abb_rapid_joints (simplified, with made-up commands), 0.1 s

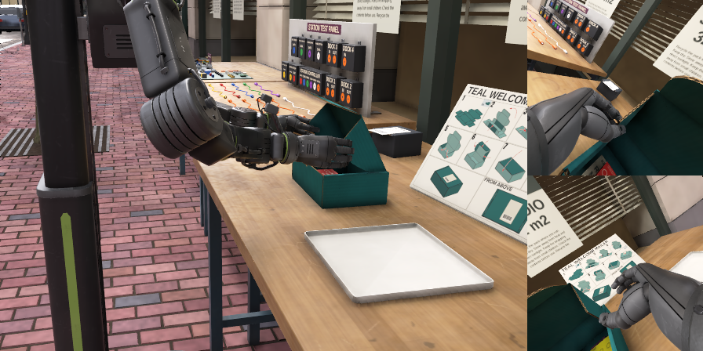R joints 4 54 -55 119 120 51 2, 454 -170 963, 71 67 -23, 70 -71 7, 43, tips 12 11 104, 17 68 105, 3 67 105, -11 68 102, -23 69 92. L joints 11 33 -56 105 124 60 -5, 514 121 936, 83 -52 -21, -53 -85 -1, 1, tips 13 -31 105, 18 -45 105, 2 -45 106, -11 -42 102, -23 -43 91. Torso joints 823. Base. Camera 22 -1236 1236, 24 93 -29, 97 -24 1
T_ROB_R: MoveAbsJ [3.9,54.1,-55.5,119.0,120.0,50.9,2.0], v10, fine, tool0;
T_ROB_R: g_MoveTo 43.4;
T_ROB_R: Set_thumb [12.1,11.3,104.4];
T_ROB_R: Set_index [17.4,67.5,105.3];
T_ROB_R: Set_middle [3.3,67.2,105.5];
T_ROB_R: Set_ring [-10.9,67.9,102.3];
T_ROB_R: Set_little [-23.2,69.2,92.0];
T_ROB_L: MoveAbsJ [11.0,33.0,-56.2,104.7,124.2,60.0,-5.2], v10, fine, tool0;
T_ROB_L: g_MoveTo 1.4;
T_ROB_L: Set_thumb [13.2,-31.3,104.5];
T_ROB_L: Set_index [17.7,-45.4,105.2];
T_ROB_L: Set_middle [2.4,-45.1,106.1];
T_ROB_L: Set_ring [-10.8,-41.9,101.8];
T_ROB_L: Set_little [-23.0,-43.2,91.2];
Set_torso [823.2];
Set_base [0.0,0.0,0.0];

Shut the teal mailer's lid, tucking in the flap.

T_ROB_R: MoveAbsJ [7.1,61.9,-55.0,119.8,116.6,38.7,5.6], v400, fine, tool0;
T_ROB_R: g_MoveTo 43.8;
T_ROB_R: Set_thumb [12.3,11.0,104.4];
T_ROB_R: Set_index [17.4,67.8,105.3];
T_ROB_R: Set_middle [3.3,67.4,105.4];
T_ROB_R: Set_ring [-10.9,68.2,102.3];
T_ROB_R: Set_little [-23.1,69.4,92.0];
T_ROB_L: MoveAbsJ [11.1,33.1,-56.2,104.7,124.5,59.5,-5.1], v10, fine, tool0;
T_ROB_L: g_MoveTo 0.4;
T_ROB_L: Set_thumb [14.9,-46.5,99.4];
T_ROB_L: Set_index [17.2,-39.4,103.0];
T_ROB_L: Set_middle [4.0,-33.3,99.8];
T_ROB_L: Set_ring [-10.6,-40.7,101.3];
T_ROB_L: Set_little [-23.1,-43.1,91.2];
